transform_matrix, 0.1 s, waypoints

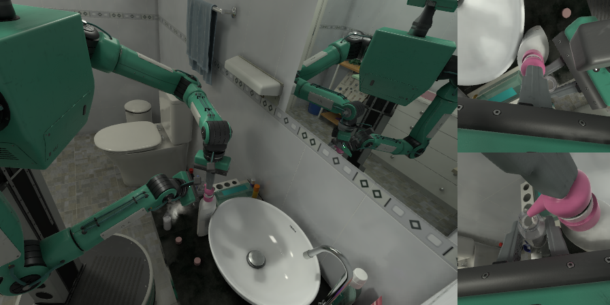R 491 101 181, 60 60 -53, 41 -80 -44, 30. L 514 48 251, -2 -7 -100, -97 26 0, 0. Base. Camera 487 -559 852, 10 80 -60, 99 -3 13
right matrix: 0.686 0.412 0.601 0.491 -0.048 -0.798 0.601 0.101 0.726 -0.441 -0.527 0.181; gripper: 0.030
left matrix: -0.261 -0.965 -0.018 0.514 -0.962 0.262 -0.072 0.048 0.075 -0.002 -0.997 0.251; gripper: 0.000
base: 0.000 0.000 0.000

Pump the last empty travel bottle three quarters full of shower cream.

right matrix: 0.687 0.411 0.600 0.492 -0.048 -0.798 0.601 0.101 0.725 -0.441 -0.528 0.180; gripper: 0.025
left matrix: -0.247 -0.969 -0.024 0.514 -0.966 0.249 -0.070 0.048 0.074 0.006 -0.997 0.269
